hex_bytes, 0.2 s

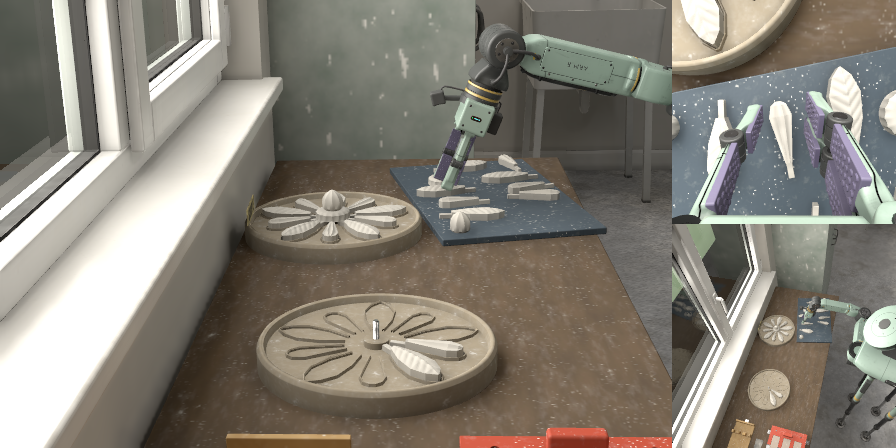R 186 516 1816, -36 93 2, 6 0 100, 40. Base. Camera 582, -1 31 95, 100 3 0

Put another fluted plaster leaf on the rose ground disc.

7DA7E186D80F8017D9AB4800800800
